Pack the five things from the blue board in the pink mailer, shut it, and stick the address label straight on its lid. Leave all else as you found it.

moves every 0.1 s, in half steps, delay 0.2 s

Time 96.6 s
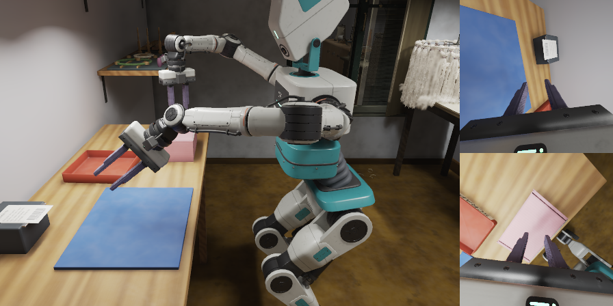C523 R452597572500600499580500560043e502540628 L414606445419559500441419500045e537556415

R468472543501438501494 L436510431500500527500
R468472543501438501500 L446508441500500524500
R468472543500438500500 L457506456501500518500
R471474543501440499500 L473502473500500511500
R474476537501446501500 L486500488500500506500
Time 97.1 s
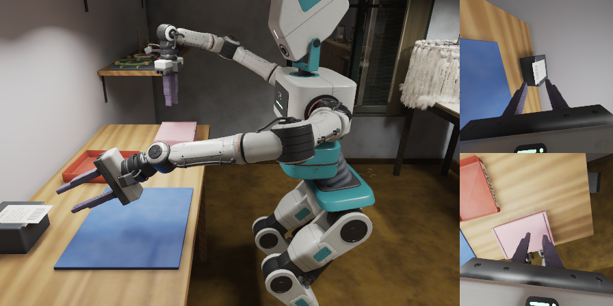C523 R443589584500600499532501595032e501541628 L399609428408540500460408500048e533565416

R480482526501458501500e500492489
R486488518501472501497
R493494507501486501497
R497498503500496500497
hold
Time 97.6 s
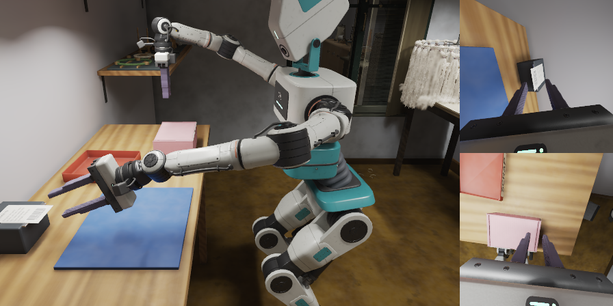C523 R439585590500600500499500600029e501541626 L397609426407538500462407500048e532567416

hold
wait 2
L494502500
L486504499
L476510500
L470514500
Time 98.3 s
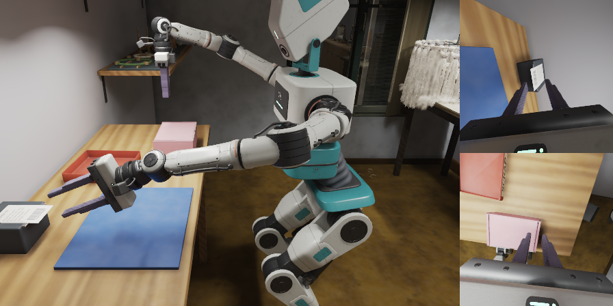C523 R439585590500600500498500600029e501541625 L396609426407538500462407500048e531567417

L465516500
L465514500
L470512500
L476508500
L483504499
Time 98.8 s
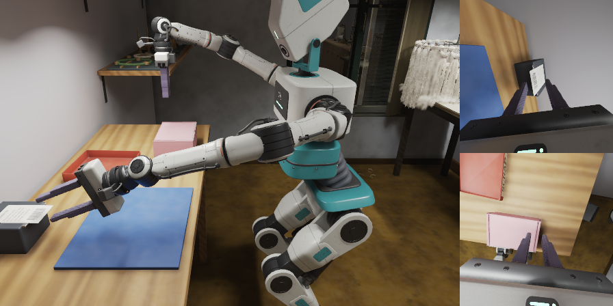C523 R438585590500600500498500600029e501541626 L387613426407538500462407500048e521566425

L490502498
L496500498
hold
hold
L500500500500500500460
